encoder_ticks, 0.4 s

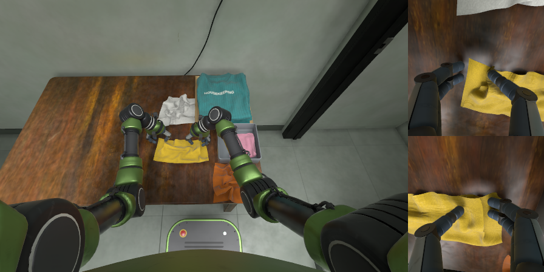R joints -18 17 74 46 -80 101, 541 32 23, -1 12 -99, 6 -99 -12, 40, tips 0 -29 146, 12 28 146, -12 27 147. L joints 9 14 80 40 -97 86, 558 224 23, 3 1 -100, 2 -100 -1, 40, tips 0 29 145, 12 -28 147, -12 -28 147. Torso joints 620. Base. Head 0 60. Camera 101 1 859, 50 0 -87, 0 -100 0
1838,2244,2894,2570,1133,3202,40,0,-29,146,12,28,146,-12,27,147,2146,2211,2962,2499,944,3028,40,0,29,145,12,-28,147,-12,-28,147,620,0,0,2048,2048,2732

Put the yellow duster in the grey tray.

1820,2247,2943,2530,1105,3259,40,0,-30,145,12,28,146,-12,28,147,2142,2202,3017,2504,911,3058,39,0,29,145,12,-29,146,-12,-28,146,621,0,0,2048,2049,2732
